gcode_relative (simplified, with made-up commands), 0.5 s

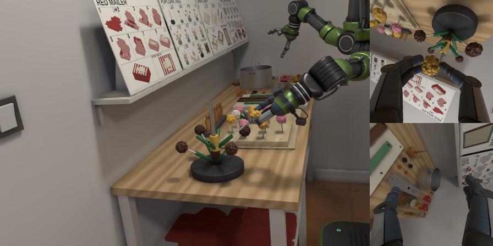R 458 -505 309, 68 -52 -52, 41 -31 86, 126, tips 0 -75 146, 12 74 147, -12 74 147. L 396 481 195, 80 -38 -46, 29 92 -26, 31, tips 0 24 144, 12 -24 146, -12 -24 146. Base. Camera 191 1496 507, 38 -88 -29, -92 -36 -12

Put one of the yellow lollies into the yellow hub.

T2 G91 G1 X3.4 Y0.4 Z-2.8 A0.0 B0.0 C0.0 S16.3
